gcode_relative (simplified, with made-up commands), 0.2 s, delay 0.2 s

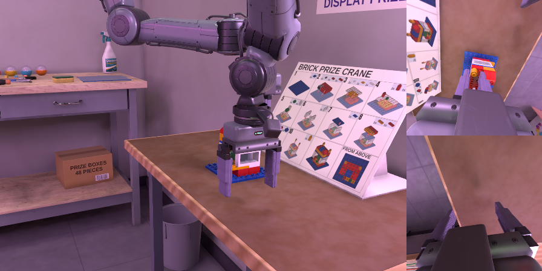R 358 -222 62, 0 0 -100, 96 28 0, 94. L 440 -20 132, 0 0 -100, -96 -27 0, 23. Base. Camera 148 -866 332, 18 95 -25, 98 -18 1

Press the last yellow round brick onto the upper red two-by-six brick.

T2 G91 G1 X-12.6 Y42.9 Z0.8 A-0.1 B-0.2 C0.0 S63.4
